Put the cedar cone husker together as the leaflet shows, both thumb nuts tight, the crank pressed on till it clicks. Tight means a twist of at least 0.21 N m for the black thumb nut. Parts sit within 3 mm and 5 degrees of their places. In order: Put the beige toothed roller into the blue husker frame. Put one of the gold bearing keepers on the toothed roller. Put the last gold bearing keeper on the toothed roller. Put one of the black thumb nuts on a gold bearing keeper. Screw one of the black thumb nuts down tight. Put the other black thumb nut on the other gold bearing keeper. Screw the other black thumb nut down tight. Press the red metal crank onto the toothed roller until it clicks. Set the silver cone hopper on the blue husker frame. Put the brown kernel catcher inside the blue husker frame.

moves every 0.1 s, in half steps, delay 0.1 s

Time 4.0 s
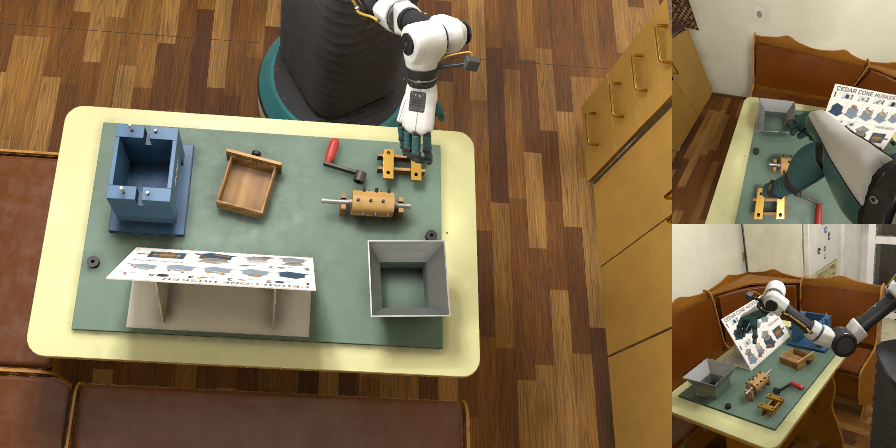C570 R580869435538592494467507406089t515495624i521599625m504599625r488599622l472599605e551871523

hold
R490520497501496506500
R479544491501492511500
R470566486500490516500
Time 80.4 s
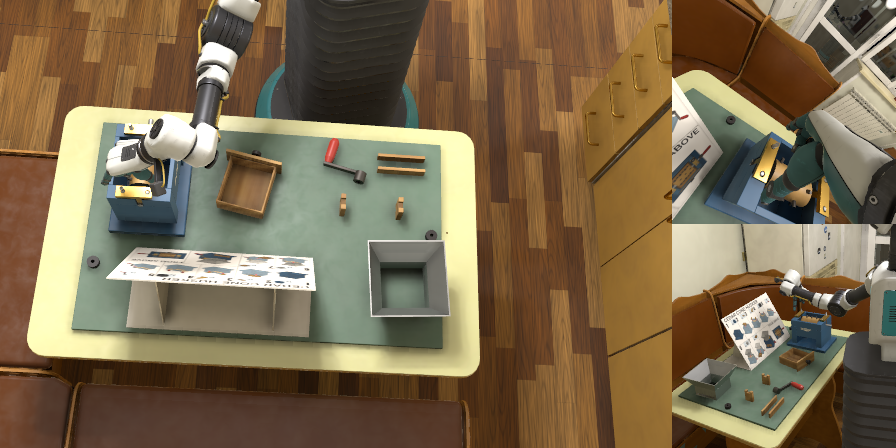C570 R420899417499600497400499502070t515488623i515604624m506543576r490541565l478539560e470868494

R561478495502494504500t500514501i500490500
R579488497503492503500t500512500i500495498
R590502501504492501500t500512500i500492499
R591510505504492498500t500512500i500488500
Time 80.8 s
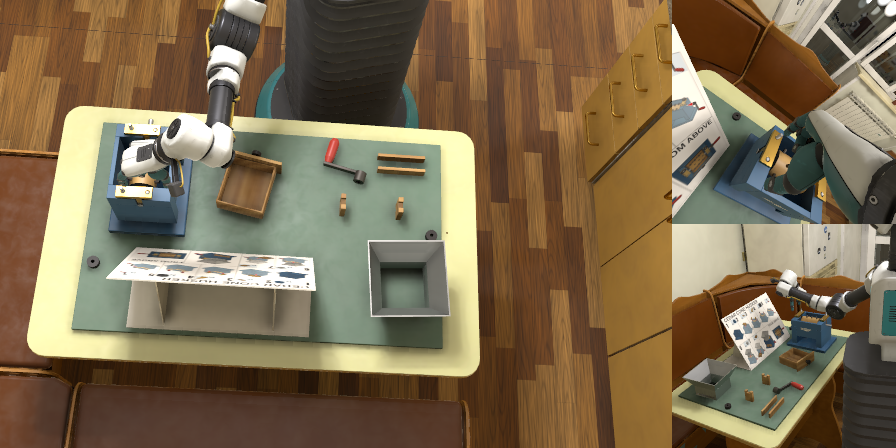C570 R430896416497600498400497499048t515504625i515590625m506544575r490541565l478539560e475870493

R592514507505492497500t500503500i500496500
R584514511504492498500t501518498i501483498m500500498r500500499l501500498
R568510509504494498500t500502500i500495500m501500500r500500501l501500500
R538504507501496498500t499501500
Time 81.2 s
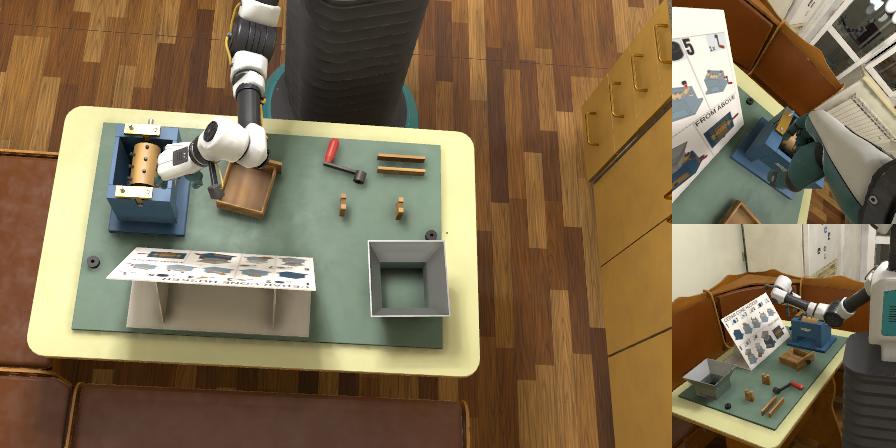C570 R448899417498600501400498493030t516516624i516578625m506544574r490541565l479539559e484876494

Ri499504501m500500501l500500501
hold
hold
hold
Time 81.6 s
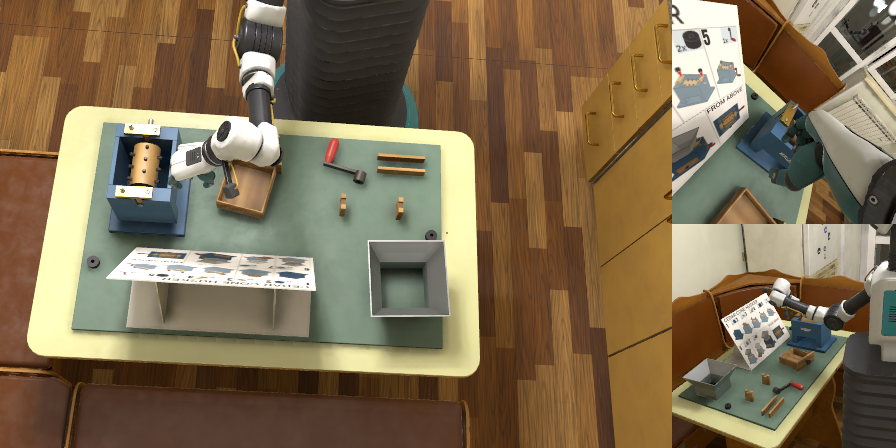C570 R452900417499600502400499491028t515517624i515576626m506544574r490541566l479539560e486878495

B500500504
B499501514
B497502526
B496503538
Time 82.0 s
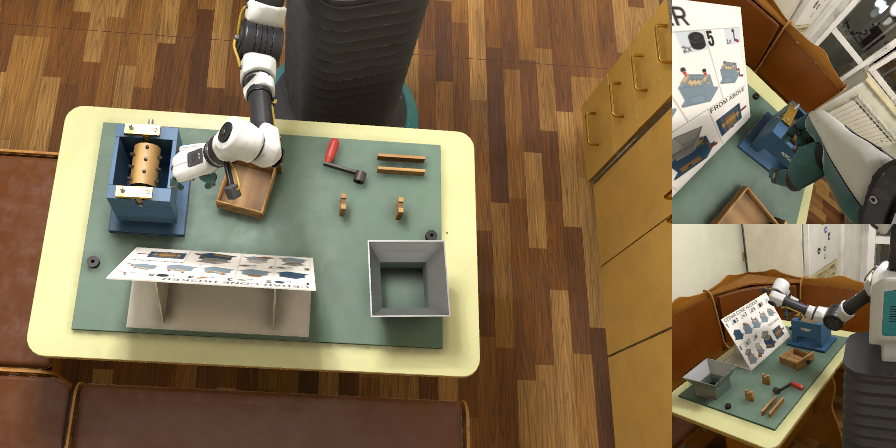C570 R454900416499600502401499490028t515517624i515576626m506544574r490541566l479539560e488877494

R505494504 B495503549
B494503559
B493504568
B493505574
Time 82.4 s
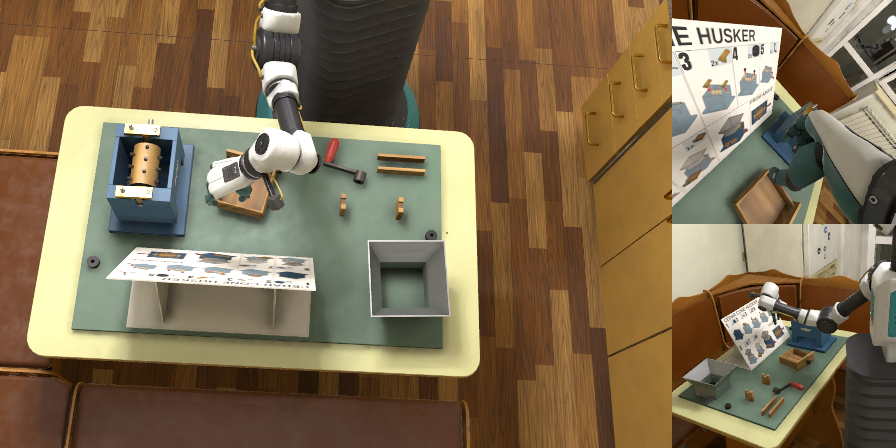C570 R476900407499600502403499477028t515517624i515576626m506544574r490541566l479539560e498878489

B492505579
B491505583
R500496503 B491505584
B492505582
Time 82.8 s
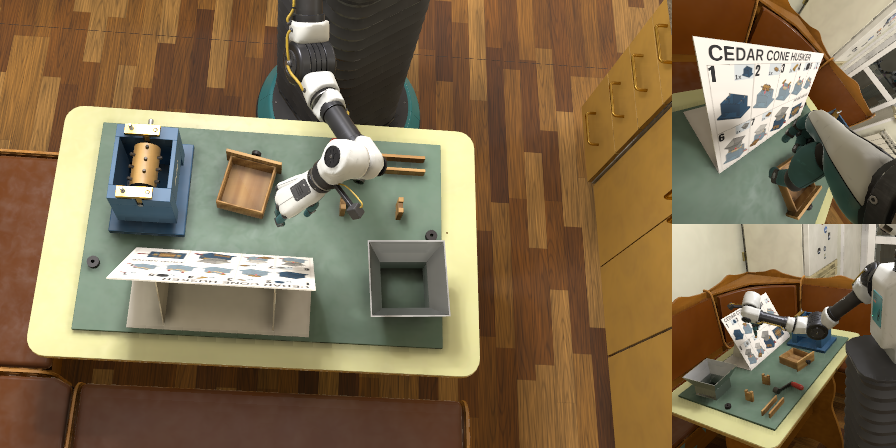C570 R513900399498600502410499456028t515517624i515576626m506544574r490541566l479539560e517877484

B492505581
B492504575
B493504569
B494504561
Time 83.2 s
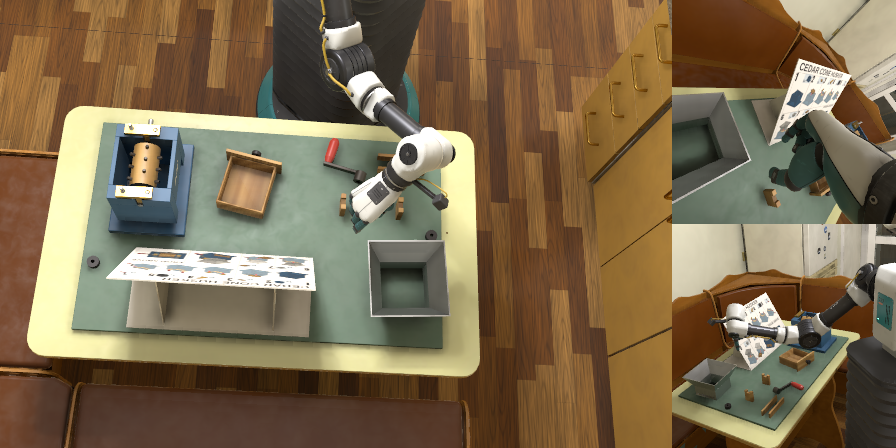C570 R553900399498600501422499437028t515517624i515576626m506544574r490541566l479539560e538877483

B495503551
B496502542
B497502530
B498502518
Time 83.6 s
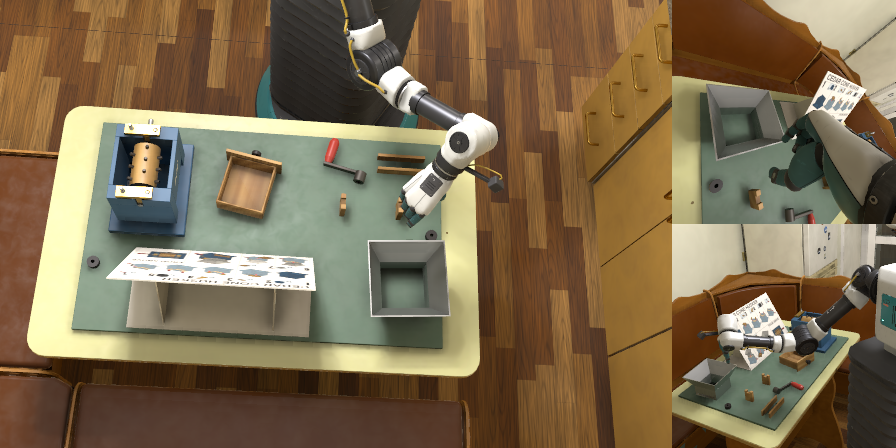C570 R579900404498600501433499426028t515517624i515576626m506544574r490541566l479539560e551877484

hold
hold
hold
hold
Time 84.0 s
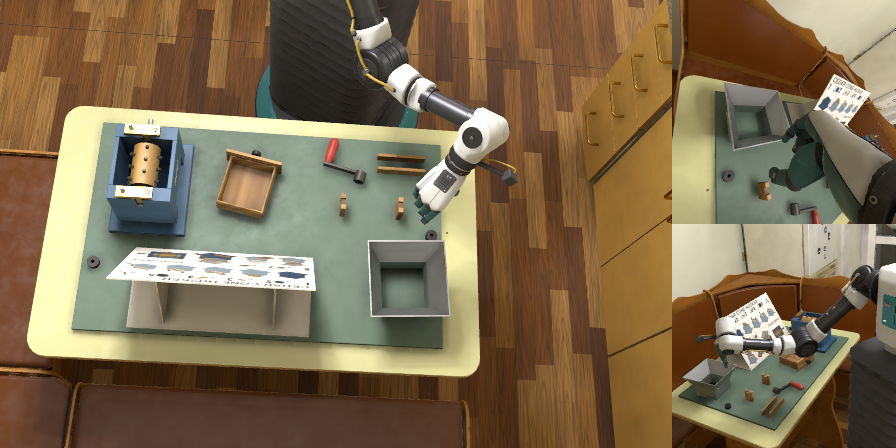C570 R584900406498600501435499424028t515517624i515576626m506544574r490541566l479539560e554877485

hold
hold
R510522513499496502500
R518552522499492502500
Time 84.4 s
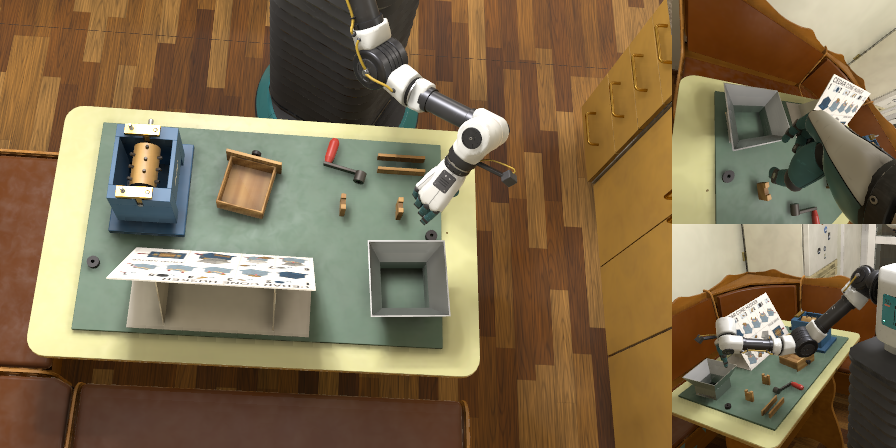C570 R584900406498600501435499424028t515517624i515576626m506544574r490541566l479539560e554877485

R526578531499490502500
R528582533497490503500
R529590534497486503500
R529592528497484500500
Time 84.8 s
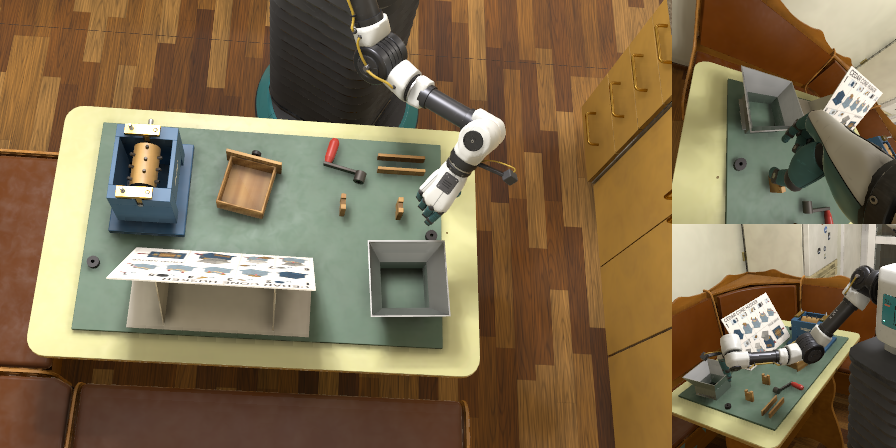C570 R590916412496600500441497419028t515517624i515576626m506544574r490541566l479539560e555883492

R521590506498482496500
R514580483501482493500
R505568475502486491500
R501550480502492494500
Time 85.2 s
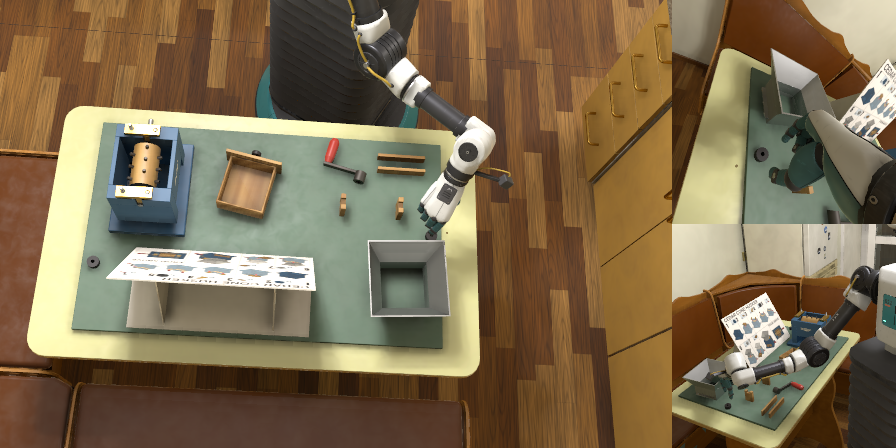C570 R594934411498600499451498413028t515517624i515576626m506544574r490541566l479539560e555886497

R499528492
hold
hold
hold
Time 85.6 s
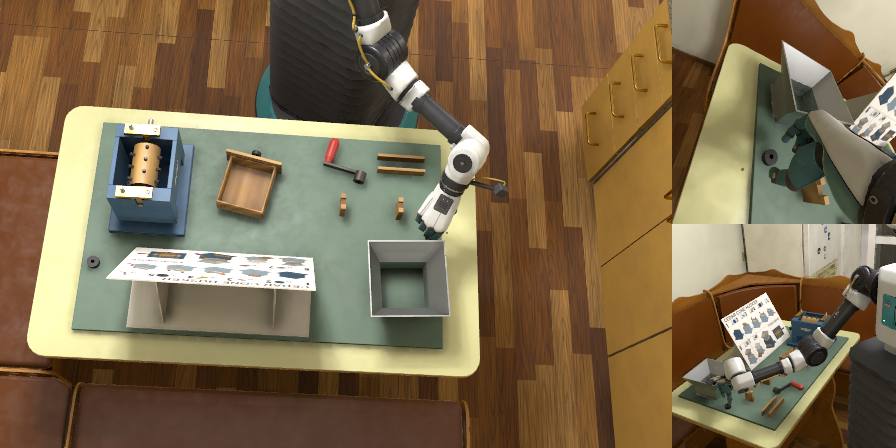C570 R594940410500600500453500412028t515517624i515576626m506544574r490541566l479539560e555885495

hold
hold
R499496502
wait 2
R497510500
R498526499498498499500
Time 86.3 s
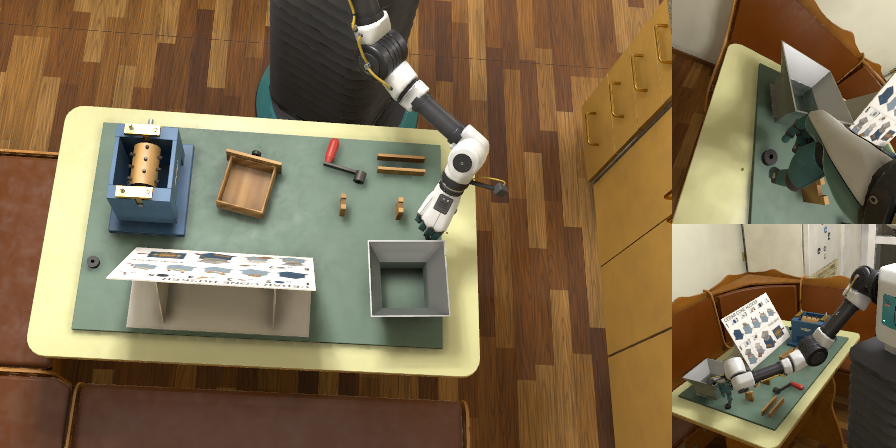C570 R594940409500600500453500412028t515517624i515576626m506544574r490541566l479539560e555885495

R497532500
R500528503
R500522503
R500520503
